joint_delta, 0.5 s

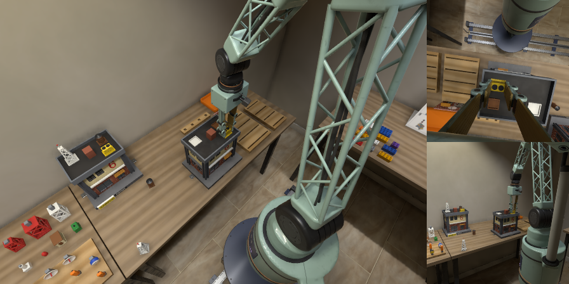R joints 59 11 135 0 33 -16, 270 -401 217, 0 0 -100, 68 73 0, 37. Torso joints 30. Base. Camera 308 202 930, 2 -60 -80, -100 -4 1

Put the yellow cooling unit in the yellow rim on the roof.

R500500500499500501515 B500500500
